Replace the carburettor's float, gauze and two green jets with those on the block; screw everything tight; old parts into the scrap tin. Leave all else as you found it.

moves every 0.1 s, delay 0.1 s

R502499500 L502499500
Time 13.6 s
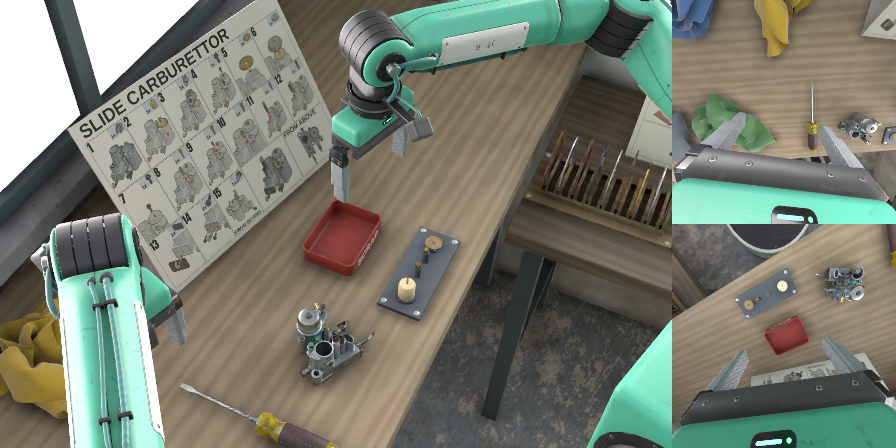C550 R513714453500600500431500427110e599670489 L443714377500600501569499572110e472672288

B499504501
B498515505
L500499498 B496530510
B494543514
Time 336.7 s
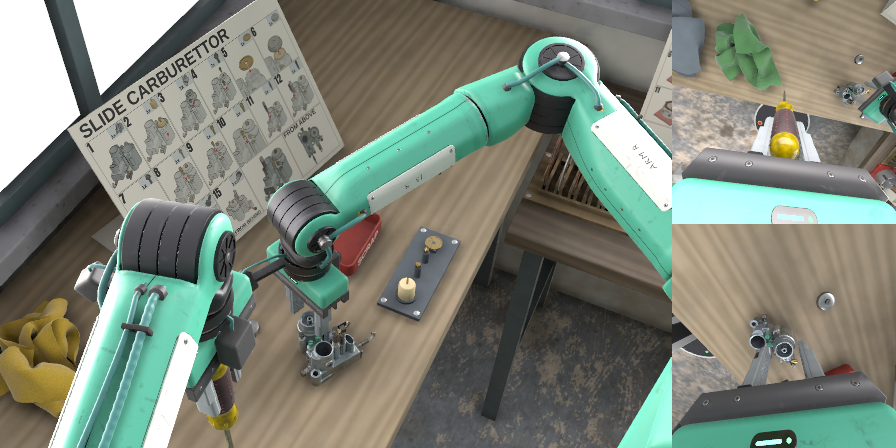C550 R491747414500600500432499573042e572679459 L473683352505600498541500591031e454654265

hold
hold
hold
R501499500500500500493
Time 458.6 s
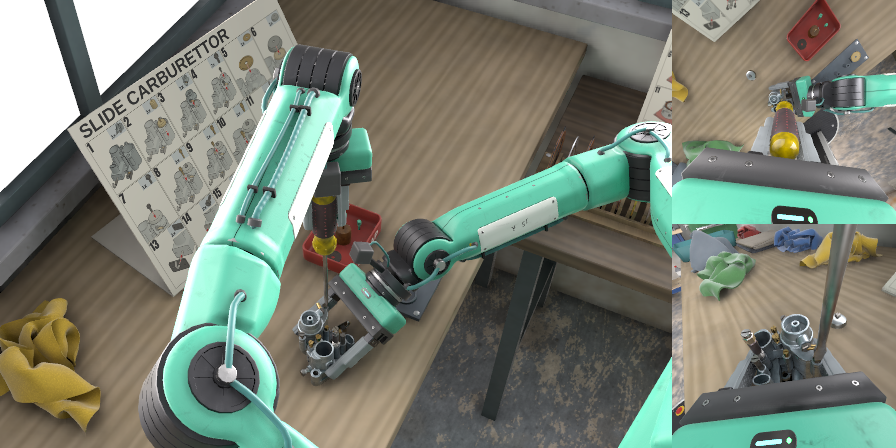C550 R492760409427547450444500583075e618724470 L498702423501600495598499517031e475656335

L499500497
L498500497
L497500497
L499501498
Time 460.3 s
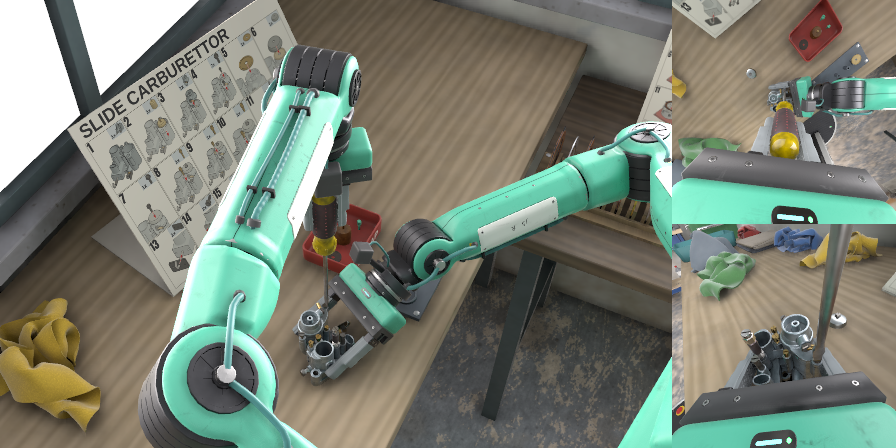C550 R492760409427547450444500583075e618724470 L498702422501600495599499517031e475656335

L498499497
L498500497
L500501498
L501501499e503499502
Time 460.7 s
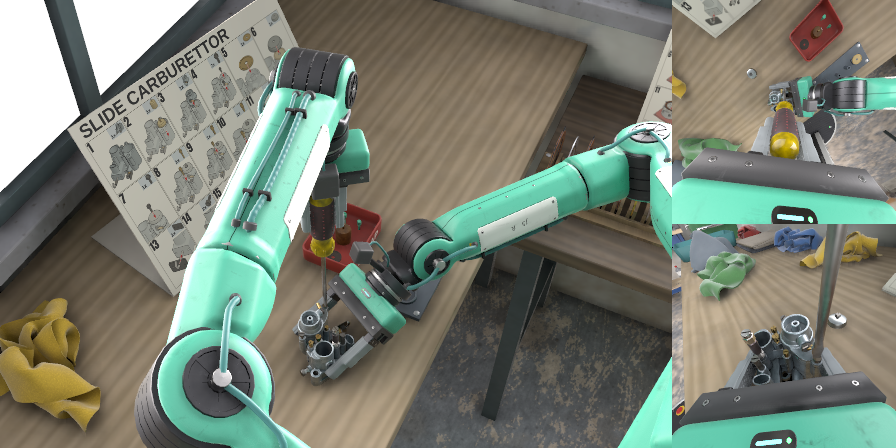C550 R492760409427547450444500583075e618724470 L497702422502600495598499517031e474656334

hold
L501500499
hold
hold
L500500499500522500500
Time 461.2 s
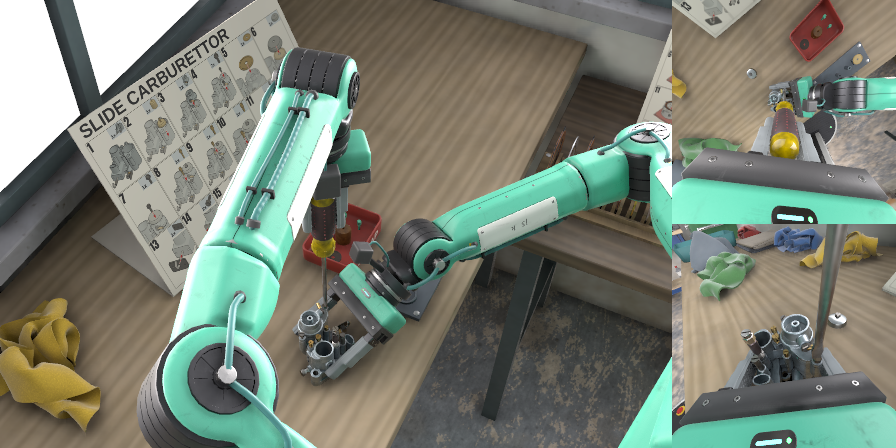C550 R492760409427547450444501583075e618724470 L497702422501600495599500517031e475655334

L500499499500544500500e499509504
L500499499500553500500
L500499499500554500500e497509503
L500499499500553499500
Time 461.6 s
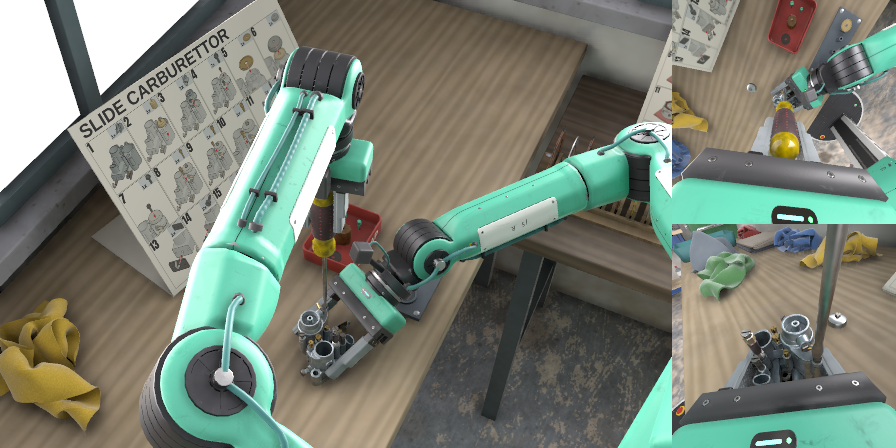C550 R492760409427547450444501583075e618724470 L497702422497600495590501456031e474659336

L500499499500553499500e496509500
L500500499500554499500
L501500499500554499500e495509500
L501499499500554499500
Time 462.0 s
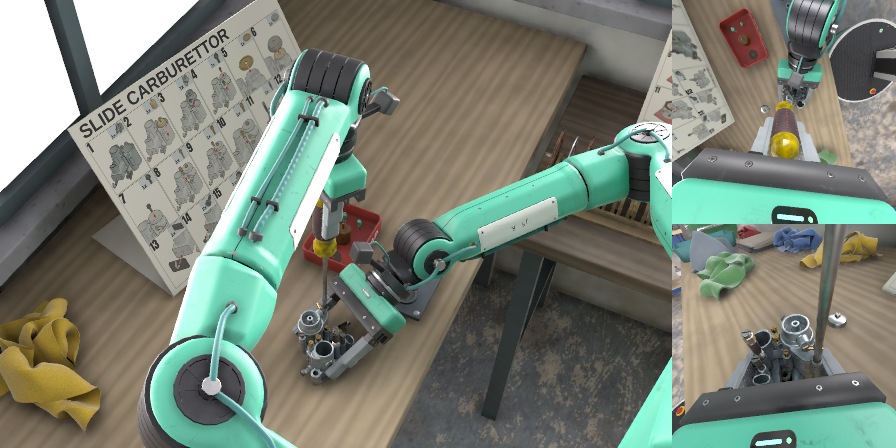C550 R492760409427547450444501583075e618724470 L497702423494600499531501405031e472662335

L501499499499554499500
L501500499499553499500e496511501
L501500499499553499500
L501500498499554499500e495510498
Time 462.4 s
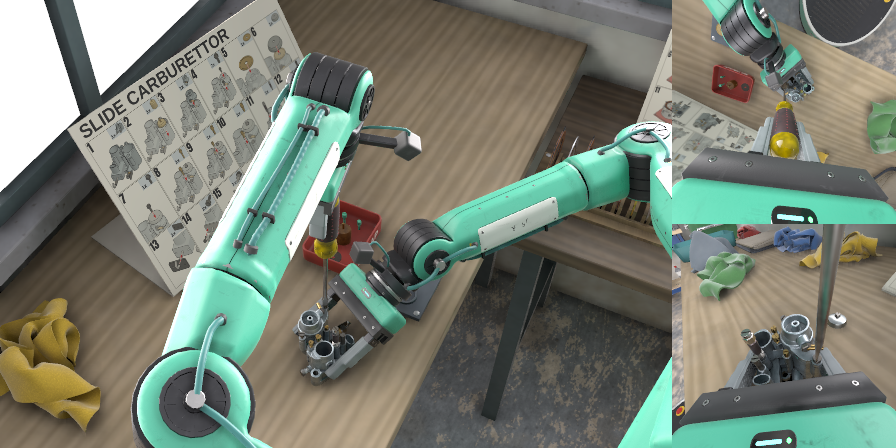C550 R492760409427547450444501583075e618724470 L497702423494600503453500412031e470666335

L501500498499554499500
L501500498499554499500
L501499499499550499500e498509502
L501496498499527499500
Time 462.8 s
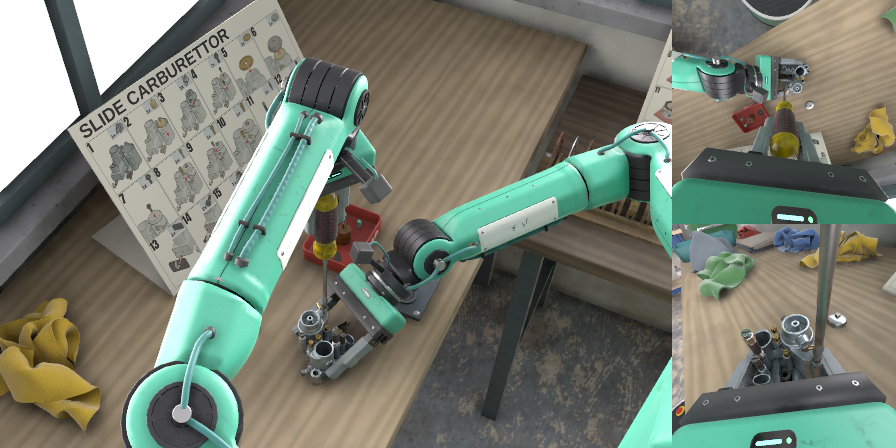C550 R492760409427547450444501583075e618724470 L497702423498600506404500473031e468670334

L501493498499500499500
L500494499500474500500
L500497499500457500500e504492500
L500498498500449500500
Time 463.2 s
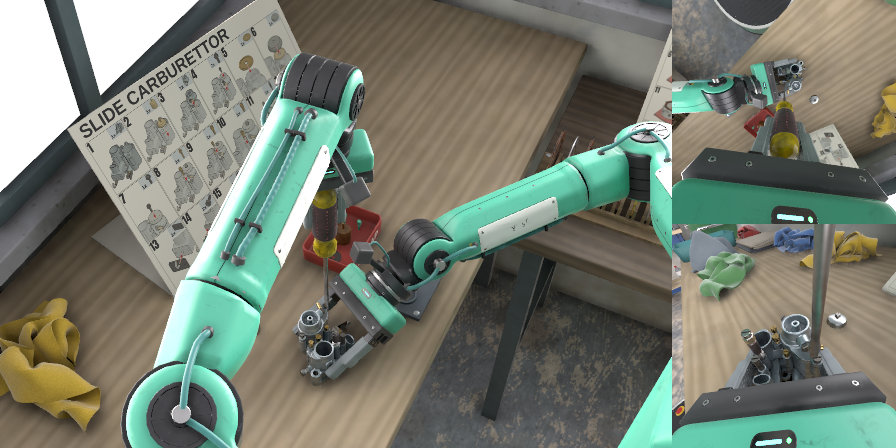C550 R492760409427547450444500583075e618724470 L497701423498600505407500462031e469667334

L500498498500448501500
L500499498500448501500e506492503
L499499498500448500500
L499498498501448500500e505492502
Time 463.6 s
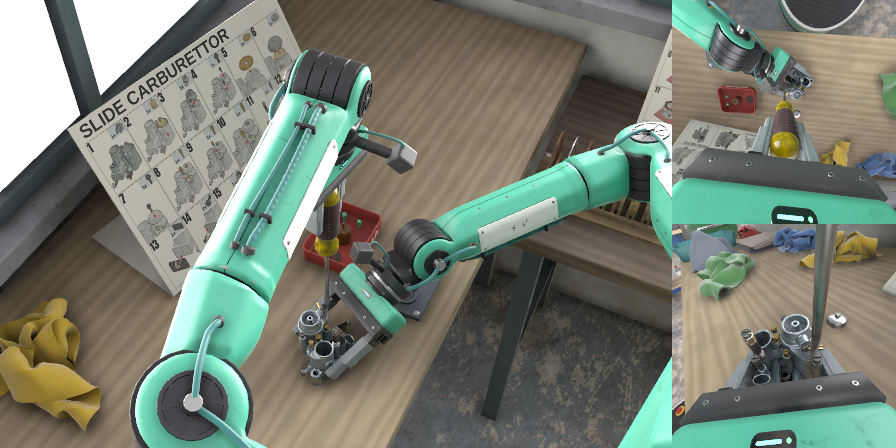C550 R492760409427547450444500583075e618724470 L498701423495600502461500408031e471664335

L500499498500447500500
L501499498500447500500e506493502
L501500498500448500500
L501499498500448500500e505494501
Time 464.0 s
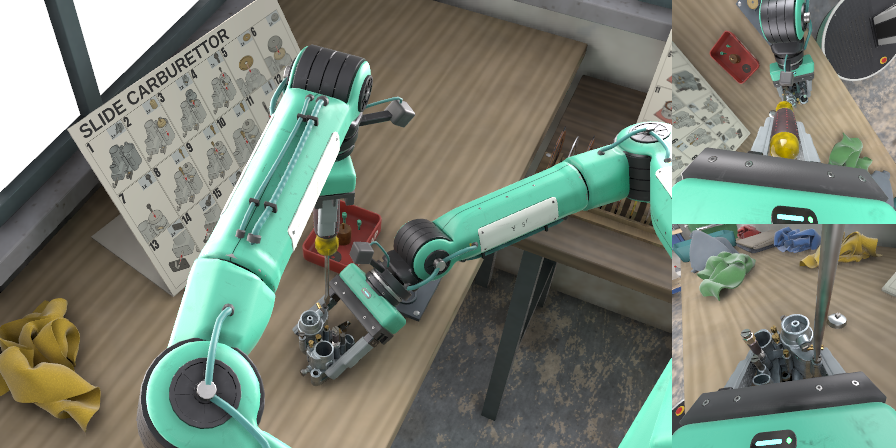C550 R492760409427547450444500583075e618724470 L497701423495600498538500407031e473660336

L501500498500447500500
L500500498500447500500e505493502
L501500498500448500500
L501499498500448500500e503494499
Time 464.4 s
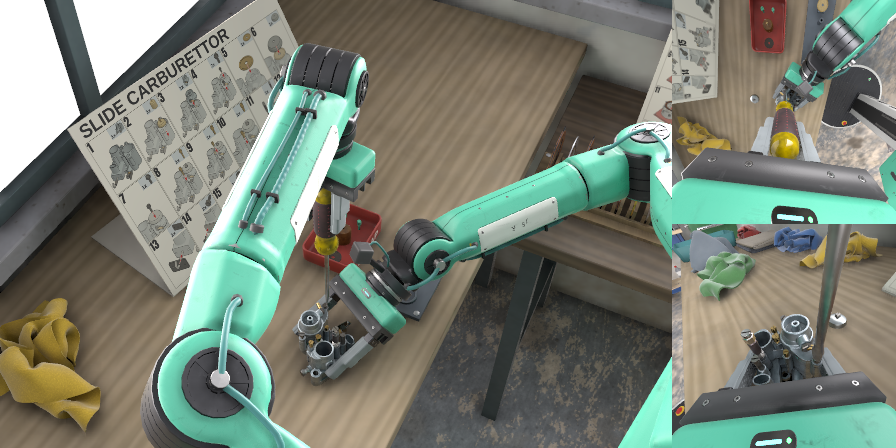C550 R492760409427547450444500583075e618724470 L498701423498600495592500462031e475657336

L501500498500451500500
L500500498500469500500
L500500499501489500500
L499499498
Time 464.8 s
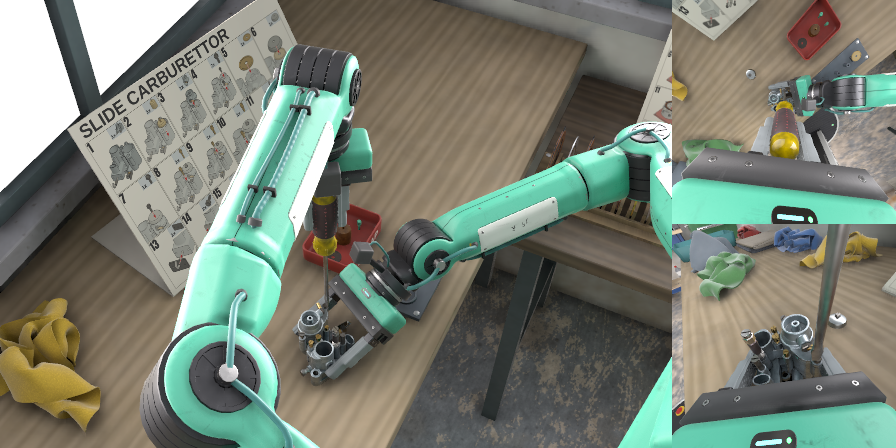C550 R492760409427547450444500583075e618724470 L498702422502600495598499517031e475656335

L498499497
L498499497
L498500497
L500501498
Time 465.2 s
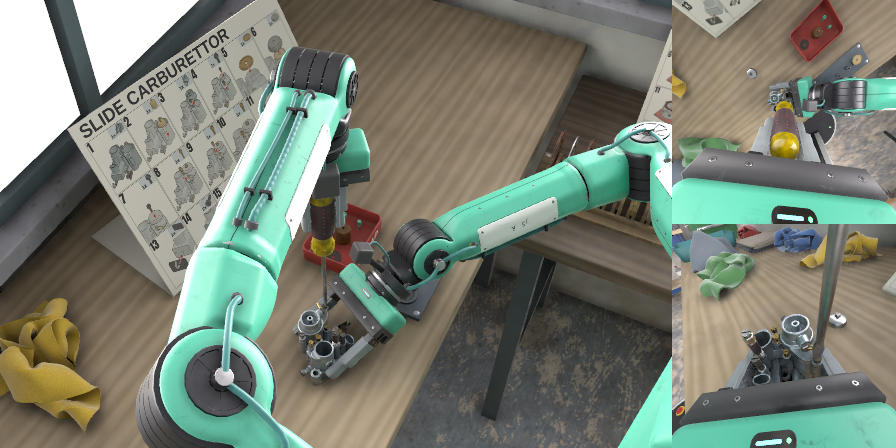C550 R492760409427547450444500583075e618724470 L497702422502600495598499518031e474656334

L501501499
L502500499499500501500
L501500499
hold
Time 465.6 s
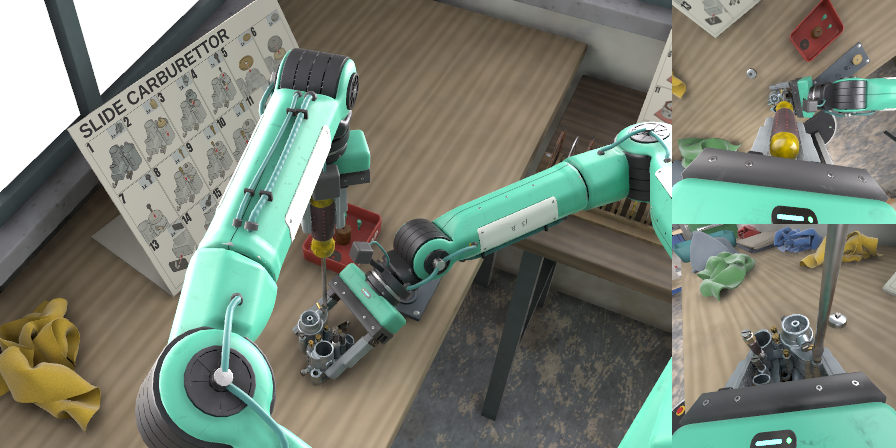C550 R492760409427547450444501583075e618724470 L498702422501600495598500518031e475656335

hold
L500500498500522500500e501502502
L500499499500545500500
L501499499500554500500e498509503
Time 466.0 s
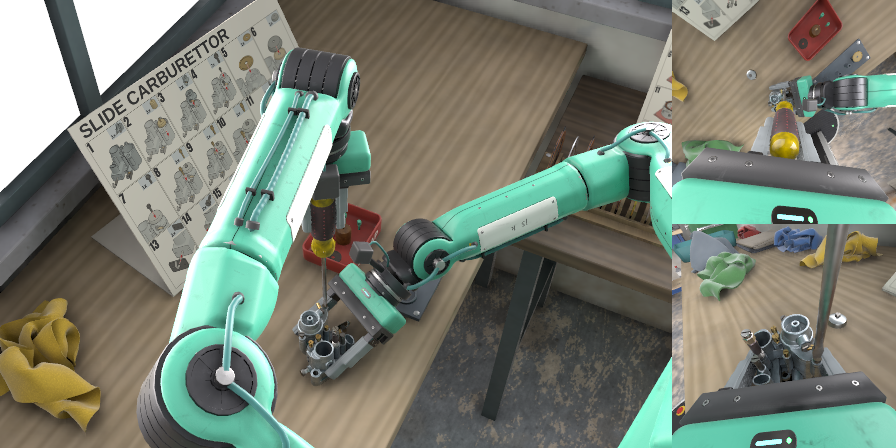C550 R492760409427547450444501583075e618724470 L497702422500600495600500495031e475657335

L500499499500553500500
L500499499500553499500e496510502
L500499499500554499500
L501499499500554499500e496509501
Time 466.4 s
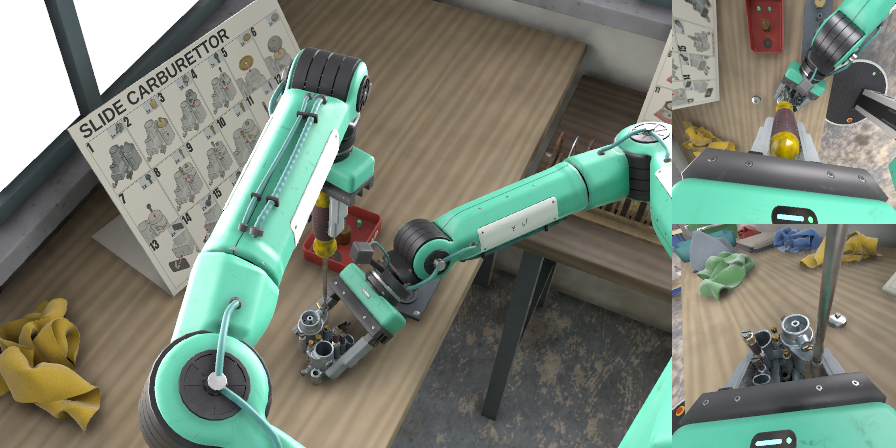C550 R492760409427547450444500583075e618724470 L497702422495600497566500425031e473660335

L501500499500554499500
L501500499499554499500e496510501
L501500499499554499500
L501499499499553498500e495510499
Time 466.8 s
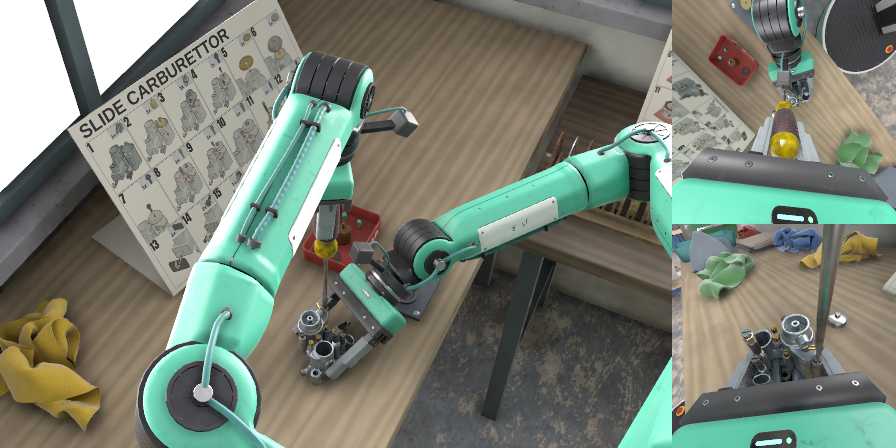C550 R492760409427547450444500583075e618724470 L497702423493600501491500400031e471664335

L501500499499553498500
L501500498499554499500
L501500498499554500500e496510500
L501499498499553500500
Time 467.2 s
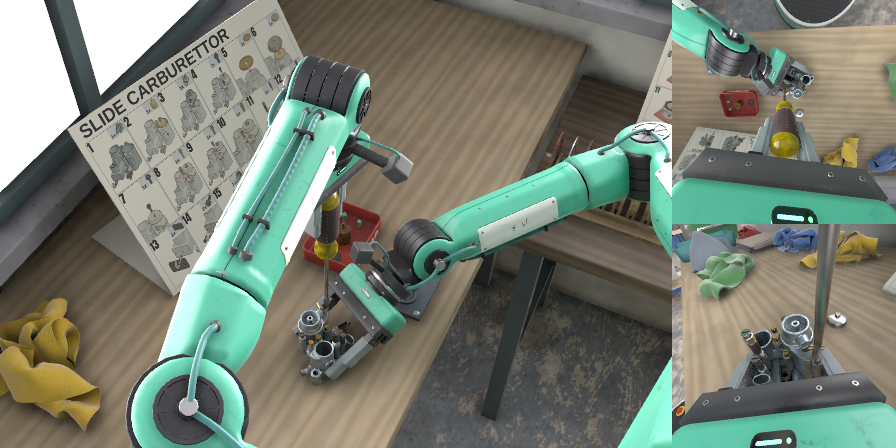C550 R492760409427547450444501583075e618724470 L497702423496600505422500438031e469668334

L501499499499549500500
L500496499499528499500
L500493498500501499500e502496500
L500494498500474500500e503491498
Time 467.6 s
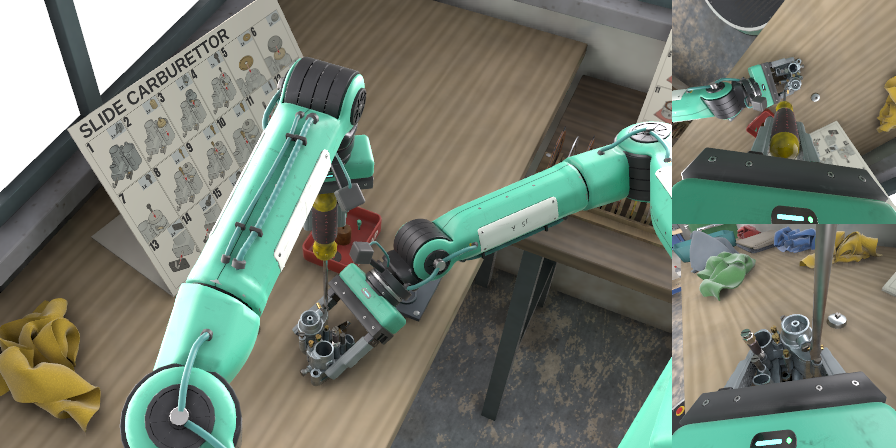C550 R492760409427547450444500583075e618724470 L497701423500600505401500487031e468669335

L500496498500456500500e504491501
L500499499500449500500e504493501
L500499499500448501500
L500499498500448501500e506492502
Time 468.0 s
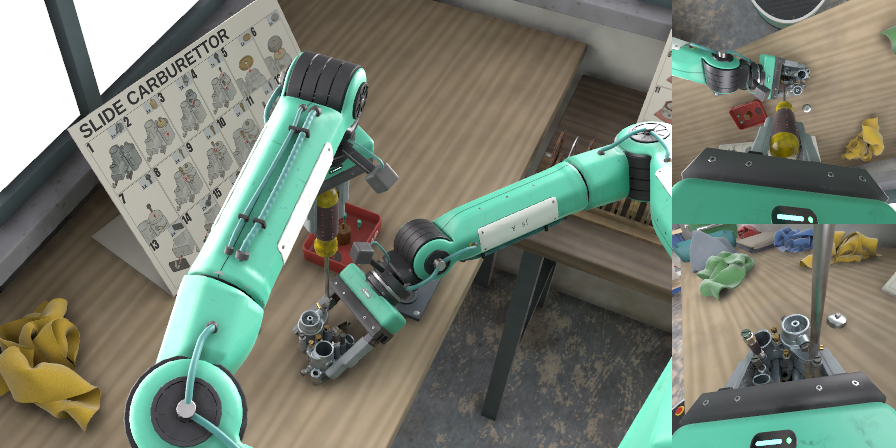C550 R492760409427547450444500583075e618724470 L497701423497600504429500430031e470665335

L500498498500448500500
L499498497500448500500e505493502
L500499498500448500500
L500499498500447500500e506492502
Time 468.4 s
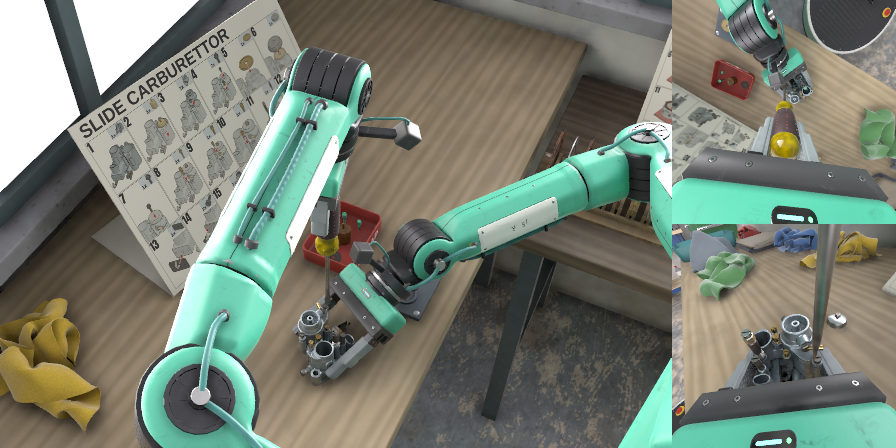C550 R492760409427547450444500583075e618724470 L497700423495600500499500400031e472662335

L500500498500447500500
L501499498500448501500
L502500498500448500500e505494502
L501500498500447500500
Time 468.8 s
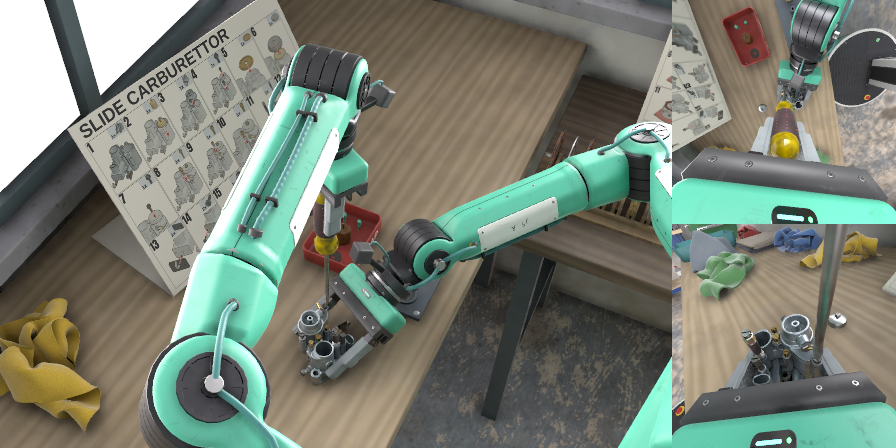C550 R492760409427547450444500583075e618724470 L498701423496600496570500429031e474659336

L500499498501447500500
L501500498501448500500e503493499
L501500498500451500500
L501500498500469500500
